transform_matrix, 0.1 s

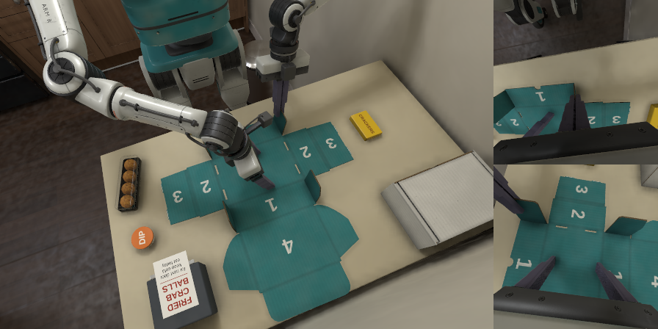R 520 74 818, 0 34 -94, 100 0 0, 100. L 378 180 856, 26 -12 -96, 0 99 -12, 2. Camera 806 -36 1471, -43 10 -90, 33 94 -5
right matrix: 0.003 1.000 0.002 0.520 0.939 -0.004 0.345 0.074 0.345 0.000 -0.939 0.818; gripper: 0.100
left matrix: -0.966 0.000 0.260 0.378 -0.032 0.992 -0.119 0.180 -0.258 -0.124 -0.958 0.856; gripper: 0.002

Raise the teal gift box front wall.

right matrix: 0.003 1.000 -0.001 0.519 0.940 -0.003 0.341 0.074 0.341 -0.002 -0.940 0.806
left matrix: -0.974 -0.005 0.225 0.389 -0.029 0.994 -0.108 0.179 -0.223 -0.111 -0.968 0.864; gripper: 0.000
